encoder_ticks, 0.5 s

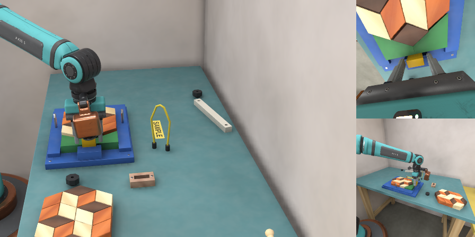R joints 56 0 106 0 74 49, 391 -483 69, 1 0 -100, 97 -26 1, 57. Base. Camera 111 -1746 757, 37 82 -44, 91 -41 0
2683,2043,3250,2053,2894,2608,57,0,0,2048

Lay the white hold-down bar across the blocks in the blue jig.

2662,2044,3195,2053,2949,2623,57,0,0,2048
